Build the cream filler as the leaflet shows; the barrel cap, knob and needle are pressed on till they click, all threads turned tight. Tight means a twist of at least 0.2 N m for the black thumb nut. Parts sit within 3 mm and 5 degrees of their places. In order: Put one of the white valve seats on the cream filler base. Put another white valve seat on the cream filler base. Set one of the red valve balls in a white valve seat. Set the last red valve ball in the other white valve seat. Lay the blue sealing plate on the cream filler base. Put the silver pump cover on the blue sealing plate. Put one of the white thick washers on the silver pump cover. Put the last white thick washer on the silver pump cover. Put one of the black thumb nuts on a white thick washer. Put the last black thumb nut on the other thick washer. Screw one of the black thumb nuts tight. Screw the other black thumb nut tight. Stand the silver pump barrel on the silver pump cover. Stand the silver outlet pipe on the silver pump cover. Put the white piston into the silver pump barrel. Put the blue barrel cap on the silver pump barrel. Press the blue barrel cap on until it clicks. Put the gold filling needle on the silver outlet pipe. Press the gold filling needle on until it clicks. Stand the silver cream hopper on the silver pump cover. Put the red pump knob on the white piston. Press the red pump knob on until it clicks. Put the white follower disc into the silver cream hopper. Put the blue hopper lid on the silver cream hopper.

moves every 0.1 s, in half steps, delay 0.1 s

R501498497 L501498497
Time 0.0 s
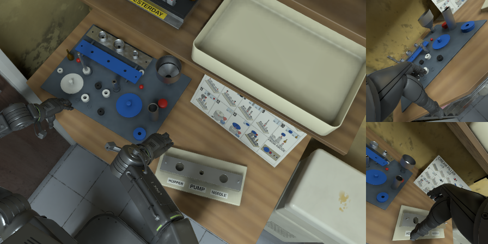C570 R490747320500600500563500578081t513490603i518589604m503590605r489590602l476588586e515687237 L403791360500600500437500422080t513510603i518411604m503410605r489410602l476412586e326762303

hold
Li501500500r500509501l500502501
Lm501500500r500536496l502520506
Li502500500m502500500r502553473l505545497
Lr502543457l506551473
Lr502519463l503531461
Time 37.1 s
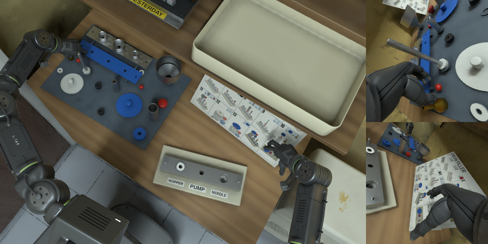C570 R591770319500600500460500592081t513489603i520589604m505590605r492533556l482532551e578730229 L407799429492596527401495489028t513481604i520440605m505440605r492466556l482467550e374742345

hold
hold
hold
R480502497t500501500i500497501
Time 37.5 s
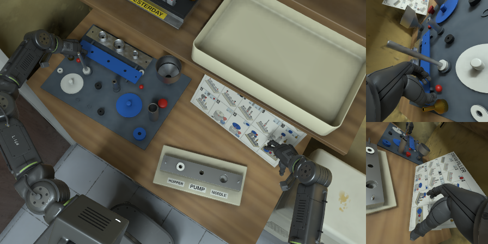C570 R591770319500600500460500592081t513489603i520589604m505590605r492533556l482532551e578730229 L407799428492596527401495489028t513481604i520440605m505440605r492466556l482467550e374742345

R460506496t500510503i500492502m500495501r500500499l500500499
R441510495t500502501i500496501m500498500r500501500
R434512494t500505501i500495500m500496500
R432514495t500503500m500496500
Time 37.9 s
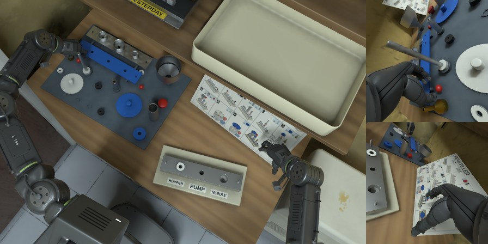C570 R584771319500600500460500592078t513494605i520582606m505586606r492534555l482533550e578730226 L407799428492596527401495489028t513481604i520440605m505440605r492466556l482467550e374742345

R433514497t500503500i500497500m500496500
R433516497501502502500t500506500i500496500m500496500e500494491
R433516497t500507500i500496500m500494500e499490494
R432516495t500506499i500496500m500496500
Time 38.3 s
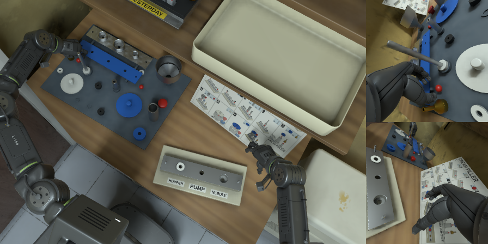C570 R572774319500600500461500592065t513502606i520577606m505580606r492534556l482532550e578729224 L408799428492596527401495489028t513481604i520440605m505440605r492466556l482467550e374742345

R432514495t500506499i500496500m500494500r500499500
R432514495500502500500t500501500i500496500
R432514495t500503500i500496500m500493500
R432514495t500503500i500496500
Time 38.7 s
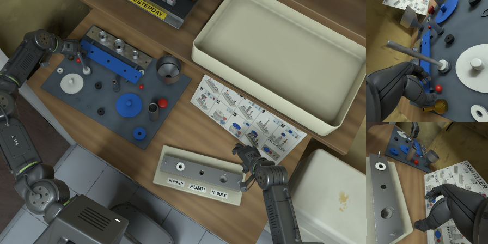C570 R561777318500600500462500592055t513506605i520573606m505574606r492533556l482532550e578727223 L407799428492596527401495489028t513481604i520440605m505440605r492466556l482467550e374742345

R433512497t500505500i500496500m500495500
R432512495t500502500i500496500m500495500
R432514495500502500500t500505500i500496500m500495500e495484516
R432514495i500495500m500495500
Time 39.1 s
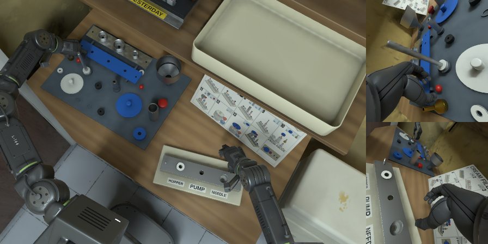C570 R551779318500600500462500592046t513510605i520568606m505568606r492533556l482532550e578727225 L407799428492596527401495489028t513481604i520440605m505440605r492466556l482467550e374742345

R432514495t500505500i500495500m500494500
R432512495t500509500i500495500m500494500
R432512495501502502500t500506500i500494500m500494500
R432512495t500505500i500494500m500494500
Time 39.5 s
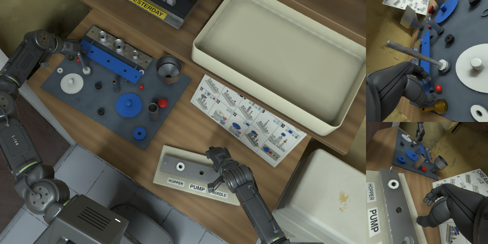C570 R540781318501600500463500593032t513517605i520562606m505561606r492533556l482532550e577724228 L407799428492596527401495489028t513481604i520440605m505440605r492466556l482467550e374742345

R432512495t500505500i500494500m500494500
R432512495t500506500i500494500m500494500e488482538
R430512496t500506500i500494500m500494500
R421514496t500506500i500494500 L501498497
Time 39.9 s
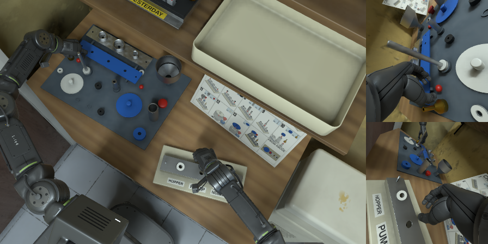C570 R527783318500600500464500593016t513524605i520553606m505553606r492533556l482532550e575721235 L407799428492596527401495489028t513481604i520440605m505440605r492466556l482467550e374742345

R414518496t501513496i499493498m500493497r500501499
R428528497t502526489i498487495m500487494r500500498l500500498
R451534497t499500500i501500500m501500500r500501500l500500501
R475528495m500505502r500500501l500500501
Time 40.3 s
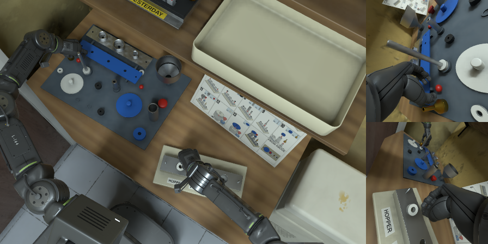C570 R515788318500600500464500593000t513538601i519546604m506544603r492534554l482532549e572721243 L407799428492596527401495489028t513481604i520440605m505440605r492466556l482467550e374742345

R491516496t499491503
hold
Ri500501500
hold
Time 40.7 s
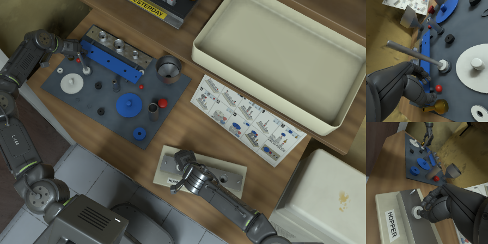C570 R513790317500600500464500593008t512530604i520549605m505550605r492534556l482532550e572722244 L408799428492596527401495489028t513481604i520440605m505440605r492466556l482467550e374742345

hold
hold
hold
R502498495
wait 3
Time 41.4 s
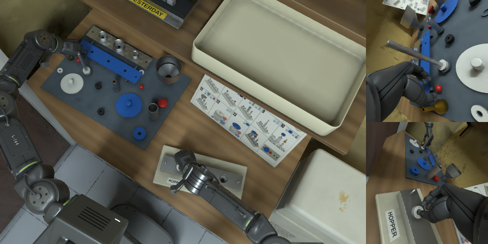C570 R514790317500600500464500593008t512529604i520550605m505550605r492534556l482532550e573722244 L408799428492596527401495489028t513481604i520440605m505440605r492466556l482467550e374742345

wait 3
R500508496
R498516496
R498518496
R498516496
R499512498
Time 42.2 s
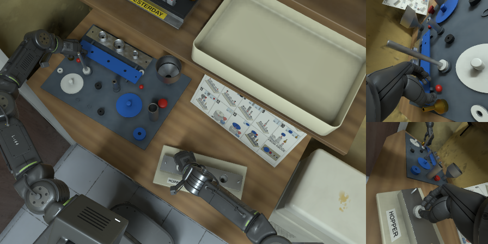C570 R513792317500600500464500593008t512529604i520550605m505550605r492534556l482532550e573724245 L408799428492596527401495489028t513481604i520440605m505440605r492466556l482467550e374742345

R499510498
R501510497
R500510496e497500506
hold
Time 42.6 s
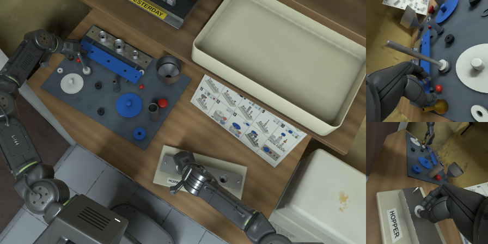C570 R513794317500600500464500593008t512529604i520550605m505550605r492534556l482532550e573725245 L408799428492596527401495489028t513481604i520440605m505440605r492466556l482467550e374742345

hold
R499500498
hold
hold
hold
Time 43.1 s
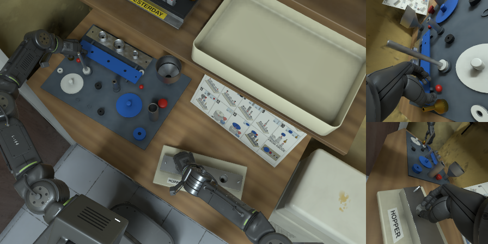C570 R513795317500600500464500593008t512529604i520550605m505550605r492534556l482532550e573725246 L408799428492596527401495489028t513481604i520440605m505440605r492466556l482467550e374742345

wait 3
R505472497 L499514498t500497500i500502500m500501500
R519446497 L499530498t500492498i499504499m500503499r500500498l500500499
R557438497 L499540498t500499500i500501500m500501500r500501500l500500501
R597448499 L501538497t500496499i500502499m500502499r500500499l500499500
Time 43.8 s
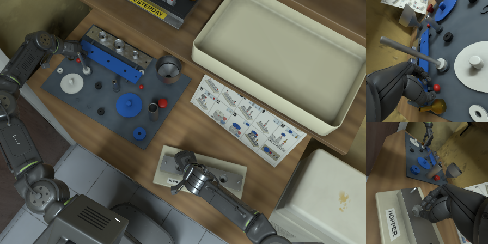C570 R516789317500600500464500593008t512529604i520550605m505550605r492534556l482532550e573721242 L407803429492596527401495489021t513477604i520443605m505442605r492466555l482467549e375743346

R628460498 L501526497t500501501i500500501m500501501r500500501l500500501
R640466499500498500500 Lt500495501i500506501m500507501
R644466499 L501504497t500498501i500508501m500509501
R642466500 Lt500496500i500506500m500506500
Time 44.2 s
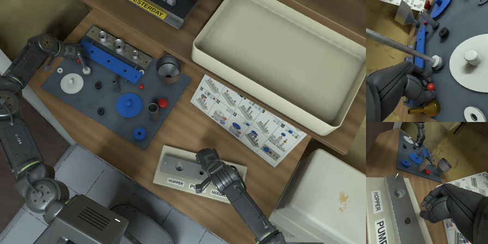C570 R538782318500600500463500593008t512529604i520550605m505550605r492534556l482532550e576723229 L407806429492596527401495489015t513475605i520447606m505448606r492466555l482467550e376744347

R642464500e509520461 Li500503499m500501499
R642464500500498500500e507520474 Lt501492497i499503498m500501498r500500499l500500499
R642464500e503512489 Lt501487496i499505498m500503498r500500497l501500498
R642464500501496497500 Lt501487496i499506498m500504498
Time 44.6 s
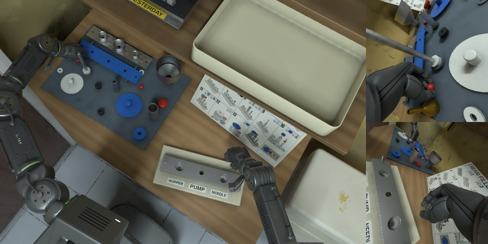C570 R562776318499600500463500593008t512529604i520550605m505550605r492534556l482532550e578727223 L407807429492596527401495489013t513474604i520448606m505449605r492466554l482467549e376744347

R641466498 Li499507498l501500498
R637468498 Lt502489497r500500498l501500498
R616472498 Lr500500498
R589478498 Lr500500498l500500498
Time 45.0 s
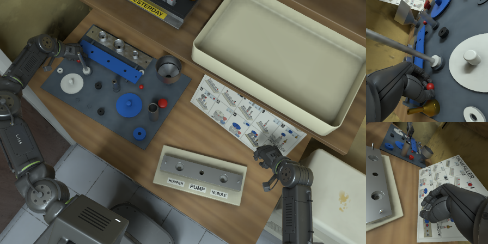C570 R582772318500600500461500592008t512529604i520550605m505550605r492534556l482532550e578728225 L407807429492596527401495489012t512473604i520448606m505449605r492466552l483467547e376744347

R553486497
Lr500500498l500500498
R508498498500500500500
hold
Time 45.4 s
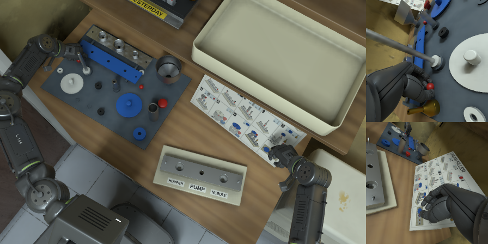C570 R591769318500600500461500592008t512529604i520550605m505550605r492534556l482532550e578729228 L407807429492596527401495489012t513473604i520448606m505449605r492467550l482467545e376744346

Lr500499498l500499499
hold
R498498496 L501482497
L504456498
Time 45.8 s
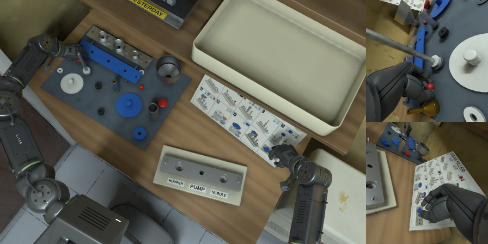C570 R591770319500600500461500592008t512529604i520550605m505550605r492534556l482532550e578729228 L407806429492596527401495489012t513473604i520448606m505449605r492466548l482466544e376744346

L520426503
L548404513500500500500m500504499r499499499l500499499e525464514
L578398511
L600402501
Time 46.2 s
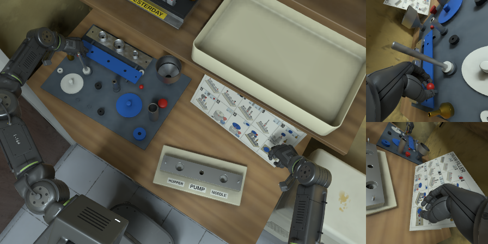C570 R591769318500600500461500592008t512529604i520550605m505550605r492534556l482532550e578729228 L414793431492596527401495490012t513473604i520448606m505449605r491465547l482465543e378739348

L611414480
L615426457
L613438436
L612450421e495474494
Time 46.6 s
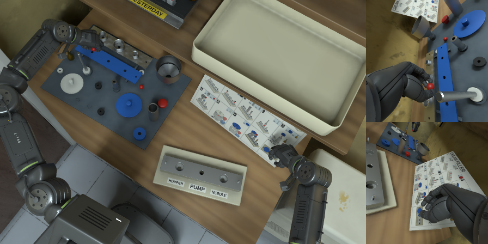C570 R591769318500600500461500592008t512529604i520550605m505550605r492534556l482532550e578729228 L432780426492596527401494489012t513473604i520448606m505449605r491465547l482465543e379734348

L609460411e494476492
L608470405e500476496
L605478399
L606484397t503488496i498508497r500499500
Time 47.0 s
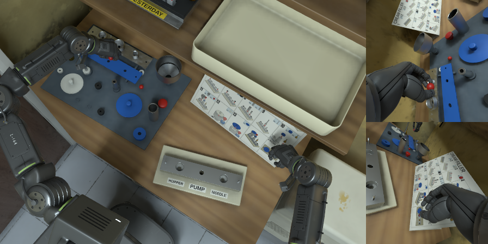C570 R591769318500600500461500592008t512529604i520550605m505550605r492534556l482532550e578729228 L451775411492596527401494489012t513473604i520448606m505449605r491465547l482465543e378730347

L605490395
L606494397e534472514
L606498397e545466517
L604502398e555462519
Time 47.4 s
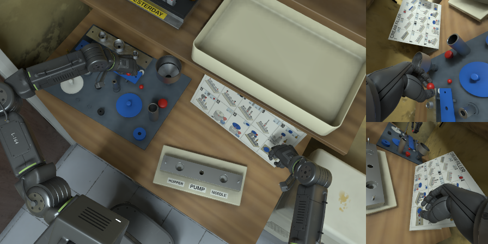C570 R591769318500600500461500592008t512529604i520550605m505550605r492534556l482532550e578729228 L466773396492596527401494489012t514473604i520448605m505449605r491464547l482465543e381728348

L605506399497500499500e565462520
L605510399495500498500e576464521
L608512400494498497500e588466521
L607512403491498496500t501489497e593470519
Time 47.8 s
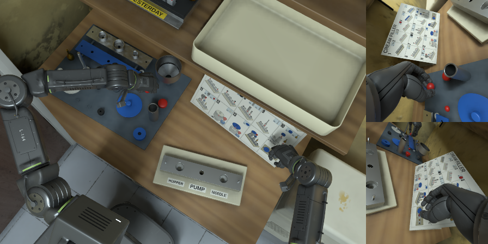C570 R591769318500600500461500592008t512529604i520550605m505550605r492534556l482532550e578729228 L486775378492596525401494489012t514473604i520448605m505449605r491464547l482465543e394720352

L607514403488496495500e603472516
L608516405488496495500e608476511
L607518403488496495500e612480507
L607518403488496495500e615488503
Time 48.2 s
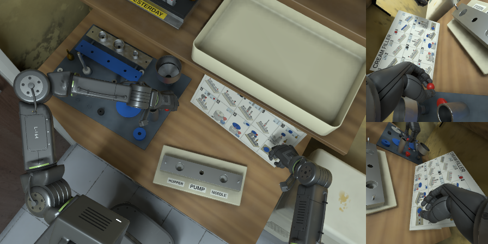C570 R592769318500600500461500592008t512529604i520550605m505550605r492534556l482532550e578729228 L505778362493598519401496487012t514473604i520448605m505449605r491464547l482465543e412715354

L604518402488496495500e614492497
L602518401488496495500e617500490
L601520399488498495500t500488496m500503499e616504484
L600520398490496494500e615508478
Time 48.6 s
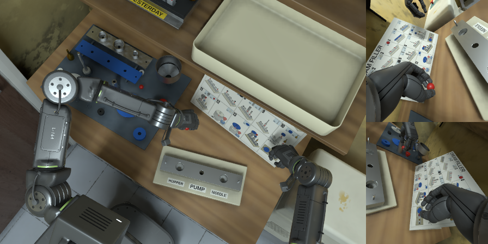C570 R592770318500600500461500592008t512529604i520550605m505550605r492534556l482532550e578729228 L520780347494599514401496485012t514473604i520448605m505449605r491464547l482465543e426714353

L596520395490496494500e614512472
L594520394490496494500e611516466
L590520392487496493500e607518459
L586520389487496493500
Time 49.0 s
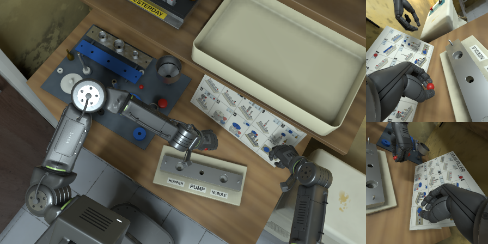C570 R592769318500600500461500592008t512529604i520550605m505550605r492534556l482532550e578729228 L539785328497600507401498483012t513473604i520448605m505449605r491464547l482465543e450716347

L580522390488496495500
L569528396491496496500
L549538418493498495500
L528548449
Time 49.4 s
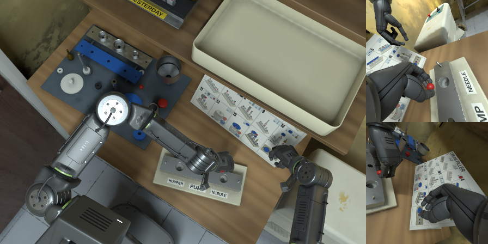C570 R592770318500600500461500592008t512529604i520550605m505550605r492534556l482532550e578729228 L552789310499600501402499481012t513473604i520448605m505449605r491464547l482465543e465721339

L509542479
L500528496
hold
hold
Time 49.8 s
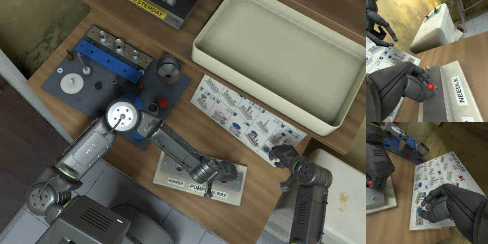C570 R592769318500600500461500592008t512529604i520550605m505550605r492534556l482532550e578729228 L553795307500600500402500481012t513473604i520448605m505449605r491464547l482465543e468725338

hold
hold
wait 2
L495498503
L493498504e499492498
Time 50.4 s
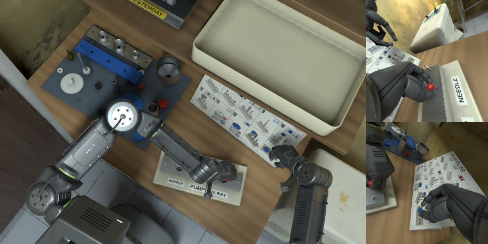C570 R592770318500600500461500592008t512529604i520550605m505550605r492534556l482532550e578729228 L553795307500600500402500481012t513473604i520448605m505449605r491464547l482465543e468725338

Le499494498
hold
R497498499
hold
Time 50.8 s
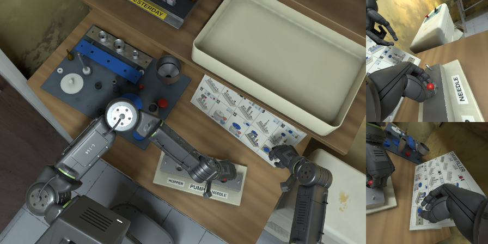C570 R592769318500600500461500592008t512529604i520550605m505550605r492534556l482532550e578729228 L553795308500600500402500481012t513473604i520448605m505449605r491464547l482465543e468724338

hold
Li499507498
Lt501495498i500503499m500502499
L497496499t500501500i500499500m500499500
hold
Lt500501500i500498500m500498500
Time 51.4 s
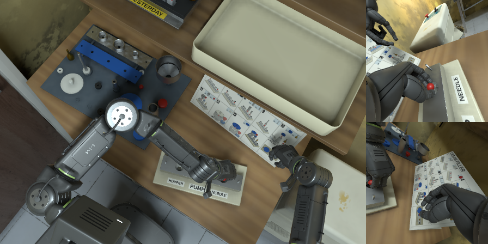C570 R592770318500600500461500592008t512529604i520550605m505550605r492534556l482532550e578729228 L553795308500600500402500481015t513474604i520447605m505448605r491464547l482465543e467724338

L496496500t500502500i500498500m500498500
L496490500t500503500i500497500m500497500
L492470502500498500500t500506500i500495500m500493500r500501503l500501502
L485452510500496500500l500501504
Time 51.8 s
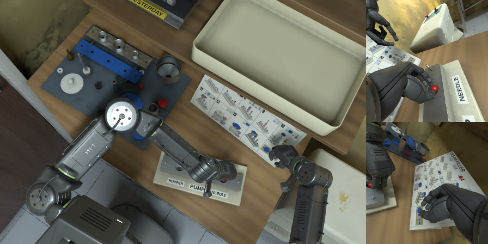C570 R592770318500600500461500592008t512529604i520550605m505550605r492534556l482532550e578729228 L553794308500600500402500481020t513477604i520444606m505445605r491464547l482465543e467723338

L461446534500490500500r500502504l501502504
L433452562500482500500r500501504l500500501e433464535
L414460586500476500500t500501500i500499500r500501504l501501502e412462544
L406468597500472500500r500500504
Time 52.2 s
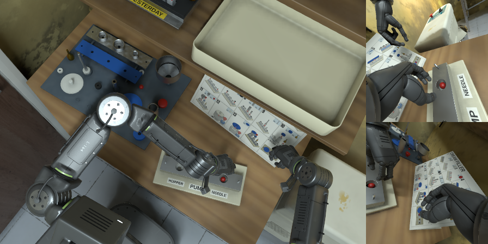C570 R592770318499600500461500592008t512529604i520550605m505550605r492534556l482532550e578729228 L546786314500600500403500475028t512481604i520440606m505440605r492466552l482467547e457717343

L405472602500470500500r500500502l501501502
L407474603501470502500
L408476605499472503500l500500501e400486530
L410476604499472503500
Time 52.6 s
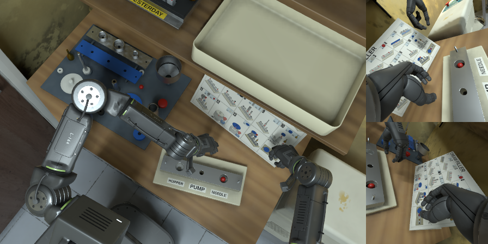C570 R592769318500600500461500592008t512529604i520550605m505550605r492534556l482532550e578729228 L533782329501600500408501461029t512482604i520440606m505440605r492466555l482468549e444714349

L411478606500472500500
L410480608501470502500t500501500m500499500l500499501
L410482608501472502500e406502511
L410484608501472502500e411504506
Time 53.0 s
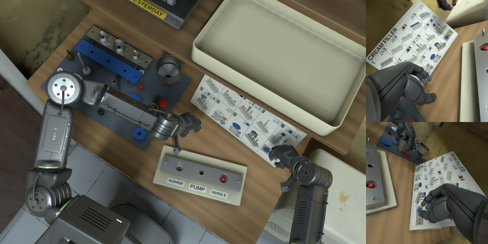C570 R592769318500600500461500592008t512529604i520550605m505550605r492534556l482532550e578729228 L517778349500600500417500445030t512482604i520440606m505439605r492466555l482467550e423713353

L409488607500472500500e413508503
L408494605500470500500i500499500
L406502601500470500500
L405512599501472502500
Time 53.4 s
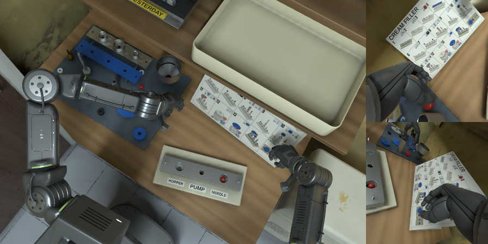C570 R592769318500600500461500592008t512529604i520550605m505550605r492534556l482532550e578729228 L502776367501600499427500432031t512482604i520439606m505439605r492466555l482467550e408715353

L406524597501472502500
L408534596501472502500
L413546596501470502500
L418556593501472502500
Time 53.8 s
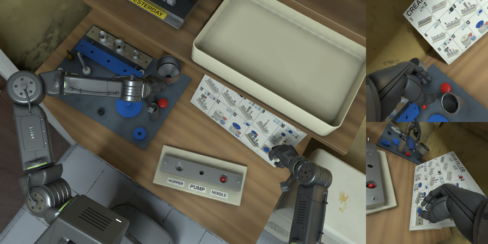C570 R592769318500600500461500592008t512529604i520550605m505550605r492534556l482532550e578729228 L489779382500600499437500422031t512482604i520439606m505439605r492466555l482467550e400720353

L425568589501476502500
L436576581502480499500e478556505
L455574556e490554507
L475566529
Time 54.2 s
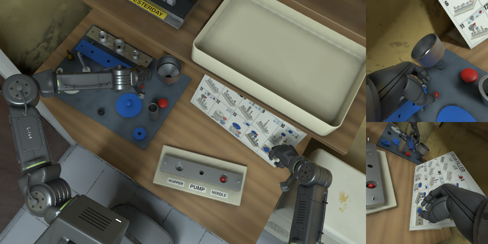C570 R592769318500600500461500592008t512529604i520550605m505550605r492534556l482532550e578729228 L476790397500600499449499414031t512482604i520439606m505439605r492466555l482467550e394728354

L491542509
hold
L501506497
hold
